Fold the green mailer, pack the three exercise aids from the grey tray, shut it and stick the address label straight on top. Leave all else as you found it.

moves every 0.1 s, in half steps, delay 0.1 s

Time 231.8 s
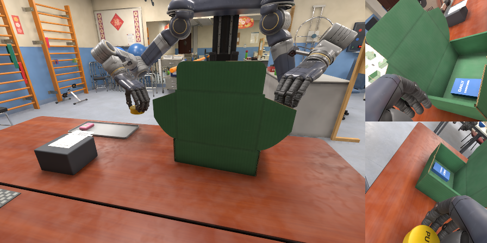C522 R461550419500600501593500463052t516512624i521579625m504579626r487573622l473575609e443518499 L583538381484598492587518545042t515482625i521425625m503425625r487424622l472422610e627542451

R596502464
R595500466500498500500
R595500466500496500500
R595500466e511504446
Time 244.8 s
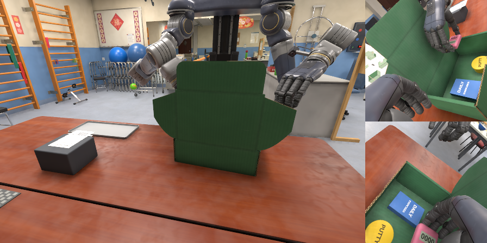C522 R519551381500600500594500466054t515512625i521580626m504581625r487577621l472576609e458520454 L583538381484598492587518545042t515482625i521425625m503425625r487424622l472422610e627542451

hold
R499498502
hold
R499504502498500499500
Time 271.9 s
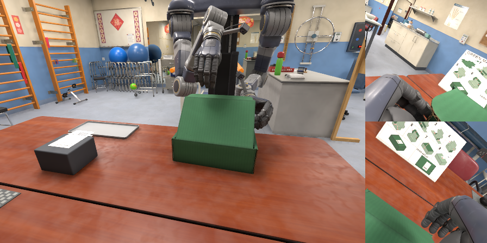C522 R531524396499600496474496403049t515515625i521579625m504579625r488579621l473582609e506538455 L562551385446534423425521563000t515460624i519446625m503449625r488455621l473450609e610537506

R518532492515500495500
R504518499508500496500
hold
Lt492476488
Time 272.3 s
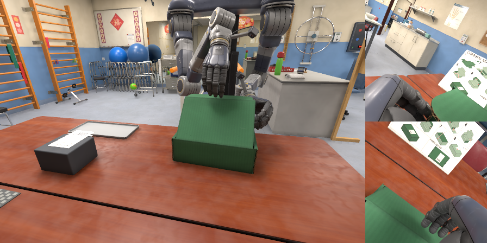C522 R535529394502600505474506404049t515515625i521579625m504579625r488579621l473582609e510537455 L562551385446534423425521563000t515460624i519446625m503449625r488455621l473450609e610537506

hold
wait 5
R497508503502502501500 Lt495487495i501509497m501504498
R494518504 Lt499499500i500501500m500501500
R492522504503502499500 Lt500501500i500499500m500499500r500498500l500498500
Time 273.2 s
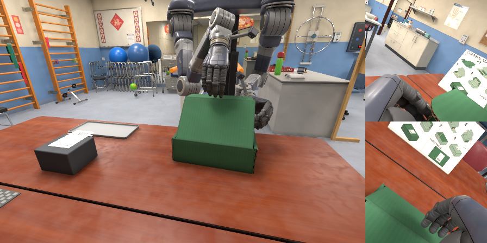C522 R535530395502600506473506404049t515515625i521579625m504579625r488579621l473582609e510537455 L562551385446534423425521563000t515460624i520445625m503449625r488455621l473450609e610537506

R494520504503502499500 L501504504t500502500i499497500m500497500r500497500l500497500
R497512503 L512496521t499503499i499497499m500496499r500495500l500496500
L527484537t499507500i500493500m500490500r500492500l500490500
L542476538t500516499i501485500m500484500r500477501l499481500e514464550
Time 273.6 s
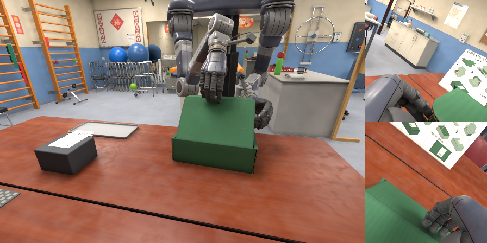C522 R534534395502600507472508404050t515514625i521579625m504579625r488579621l473582609e509539458 L563551387445535424425521563005t515464624i519442625m504447625r488452620l473447609e611535508

Rt499501500 L550474526t500525499i501478501m500477501r500475501l499476501e512464545
L565474498499500497500t500521500i501479501r500474501l499478501e499478527
L573472469500502494500t500511500i501489500m500486500l500485499
L550472456501504485500i501496500r500491500
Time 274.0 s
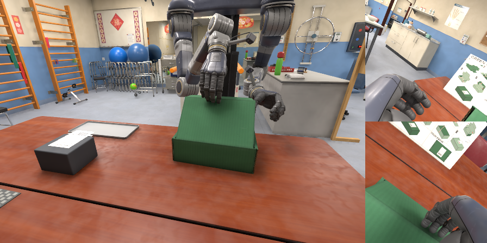C522 R534534395502600507472507404050t515515625i521579625m504579625r488579621l473582609e509539458 L574546391446535424426522563051t515488624i520420626m503423626r488425622l472421610e613528517

L521472454499504478500e481530465
L503472450497504471500m501498500e525542443
L492474446499508466500
L487476447501508462500
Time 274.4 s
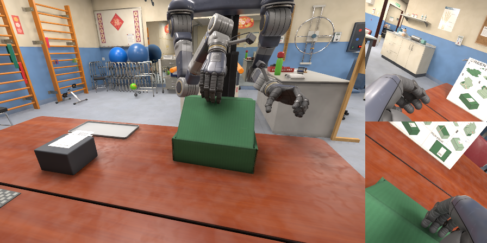C522 R534534395502600507472508404050t515515625i521579625m504579625r488579621l473582609e509539458 L581540380449543425432533565060t515491624i521416626m504416625r488416622l472414609e609534510

L483476445501508462500
Rt501500500 L483474445501508462500
L483474445501508462500
Rm500499501 L483476445501508462500
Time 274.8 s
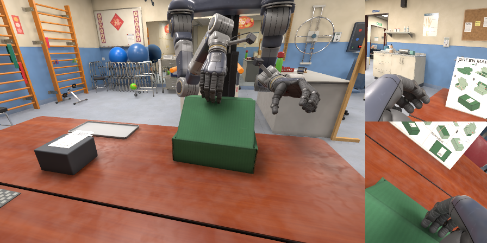C522 R534534395502600507472508404050t514515625i521579625m504579625r488579621l473582609e509539458 L578535367458556429448550570060t515491624i521416626m504415625r488416622l472414609e613543492

L485476446500508464500
L485476448500508464500
L485474448499508461500
Rm500499500 L486476450498510463500
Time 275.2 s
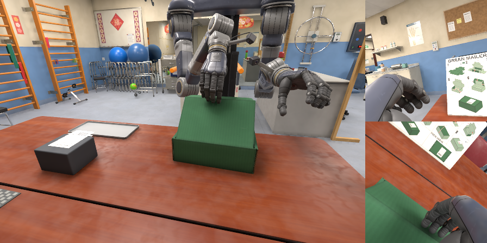C522 R534534395502600507472507404050t515515625i521579625m504579626r488579621l473582609e509539458 L574530355471566431469561573060t515491624i521416626m504415625r488416622l472414609e607547476

L488484457501516467500
Rm500499499 L492494469504522472500
L497502486504528478500
L497506497504532482500
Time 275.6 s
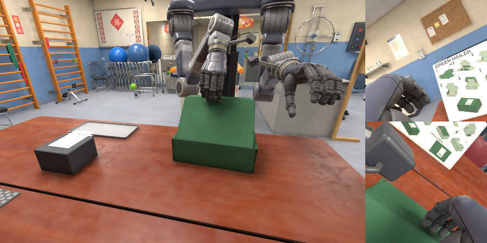C522 R534534395502600507472507404050t515514625i521579625m504579626r488579621l473582609e509539458 L572527345480573435494565575060t515491624i521416626m504415625r488416622l472414609e601547463

L497510501505534485500
L497510501507534487500
L497510503507536487500
Rm499498500 L497512503507536487500
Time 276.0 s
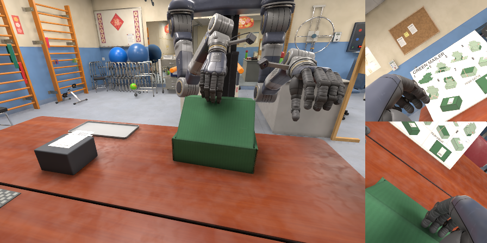C522 R534534395502600507472508404050t515515625i521579625m504579625r488579621l473582609e509539458 L571530345474579444521561576060t515491624i521416626m504415625r488416622l472414609e601546458

L497512503507534487500
L497510503507534487500
L497510503507536487500
L497510503507536487500
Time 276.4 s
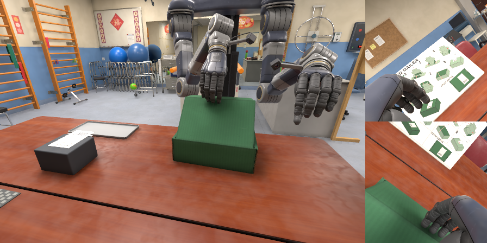C522 R534534395502600507472507404050t515515625i521579625m503579625r488579621l473582609e509539458 L570533345468584456547554570060t515491624i521416626m504415625r488416622l472414609e602545450

Rm501499500 L497510501507534487500
L496510501507534487500
L495512502507534487500
L495512502507534487500
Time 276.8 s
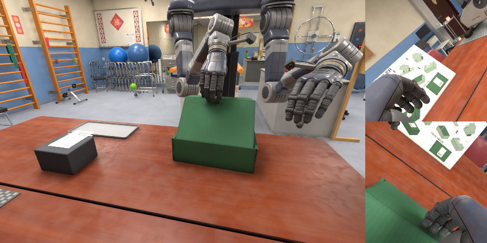C522 R534534395502600507472507404050t515515625i521579625m504579625r488579621l473582609e509539458 L570536346467589469569545556060t515491624i521416626m504415625r488416622l472414609e604541439

L497510501507534487500
L495510502507534487500
Rm500498500 L495512502507534487500
L495512502507534487500
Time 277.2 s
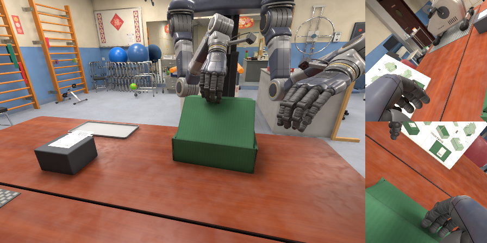C522 R534534395502600507472507404050t515515625i521579625m504579625r488579621l473582609e509539458 L569539346469593482586535537060t515491624i521416626m504415625r488416622l472414609e606536429

L493510502507534487500
L486512503507534487500
L470518506505534491500
L448522509503536499500
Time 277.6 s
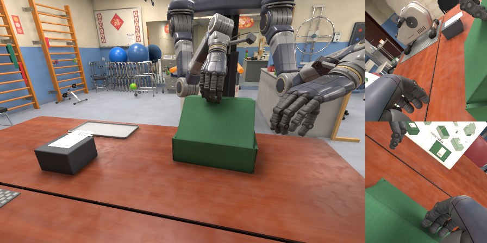C522 R534534395502600507472507404050t515515625i521579625m504579625r488579621l473582609e509539458 L567542347475597495596525514060t515491624i521416626m504415625r488416622l472414609e608529420

L424524511502536505500
L409528512501534509500
L402530514500534511500
L405536515500532511500
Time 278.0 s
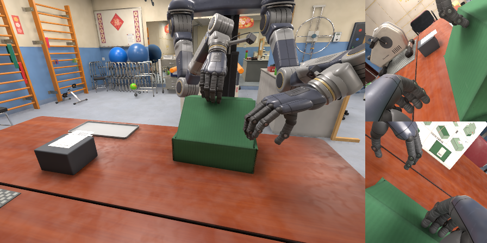C522 R534534395502600507472507404050t515515625i521579625m504579625r488579621l473582609e509539458 L552548349473596504595527488060t515491624i521416626m504415625r488416622l472414609e602523413

L417550517500528511500
Rm500499499 L443562518502520507500
L477568517
L497556514499502502500
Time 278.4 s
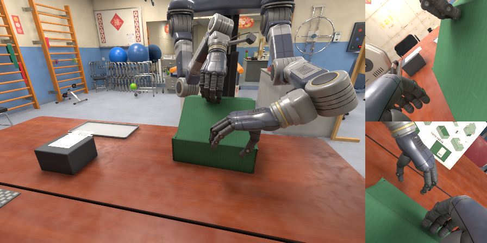C522 R534534395502600507472507404050t515515625i521579625m504579625r488579621l473582609e509539458 L534559353468594512589534469060t515491624i521416626m504415625r488416622l472414609e593515408

L503528510
Rt499500500
hold
hold
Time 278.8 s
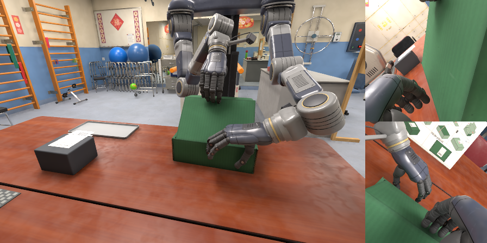C522 R534534395502600507472508404050t515515625i521579625m504579625r488579621l473582609e509539458 L534567355467594512588535468060t515491624i521416626m504415625r488416622l472414609e592516408

Rm500499501
hold
hold
L501496504
hold
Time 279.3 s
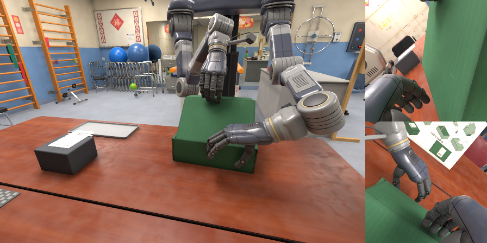C522 R534534395502600507472507404049t515515625i521579625m504578625r488579621l473582609e509539458 L534567355467594512588535468060t515491624i521416626m504415625r488416622l472414609e592516408

hold
hold
R501504504491500501500m501500500 L501498509
R500508506481500506500 L505498517
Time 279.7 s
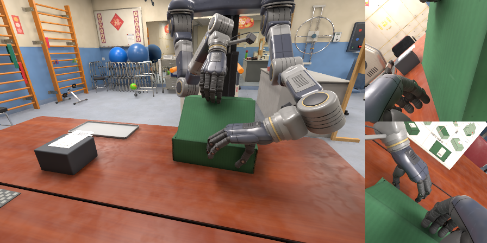C522 R534534395502600506472506404050t515514625i521579625m504578626r488579621l473582609e509539458 L534566355467594512588535468060t515491624i521416626m504415625r488416622l472414609e592516409

R500512506472500507500t501501500 L506498519
R502514505468500508500 L505498517
R499516502469500508500m499500500 L502498511
R499518496474500508500
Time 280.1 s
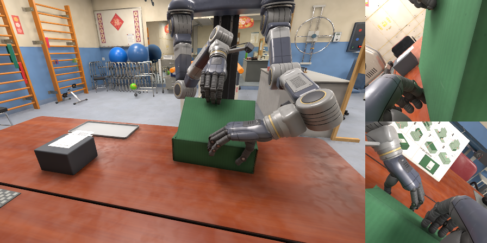C522 R534537395496599486473485405050t515514625i521579625m505578625r488579621l473582609e506543468 L535566358467594512588535468060t515491624i520416626m504415625r488416622l472414609e594521412

R496524488 L501500504500500500500
R494528481
R493524478507500498500 Li502500500
R493518478514500497500t501503500 L499500504
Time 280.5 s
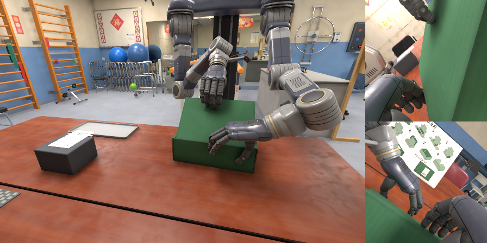C522 R533542392494597479473478406052t515512624i521579625m504578625r488579621l473582609e504545476 L535566358467594512588535468060t515491624i520416626m504415625r488416622l472414609e594522413

R495510485510500497500
Rt501505500i499498500m500499500r500494500l500494500 Li502500499
Rt501509499i499496499m500498499
Li502499500
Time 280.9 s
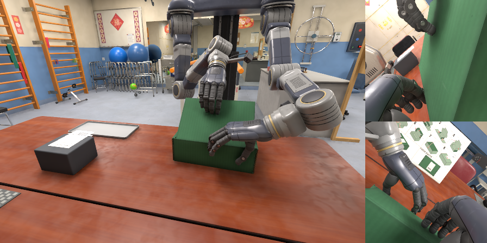C522 R532543390496599485473484405052t515512624i521578625m504578625r488576621l473578609e504545473 L535566358467594512588535469060t515491624i521416625m504415625r488416622l472414609e594522413

R497502501i500498500
R500510506490500503500m500498500
R502518511482500504500
R504524518476502506500t500507500i500498500
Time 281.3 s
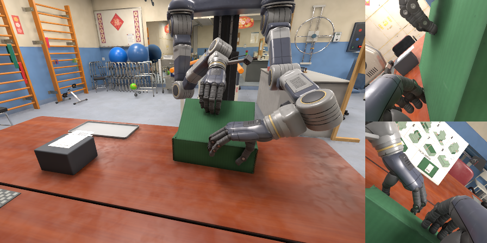C522 R532544390494598480474479406049t515514624i521577625m504578625r488574621l473576609e504545475 L535566358467594512588535469060t515491624i521416625m504415625r488416622l472414609e594522413

R503530520472502507500t500504500i500499500m500499500
R504532518470500506500t500503500 Li501499500
R504532518471500509500t500502500i501500500
R503528516474500508500t500501500i500501500m501500500r499500500
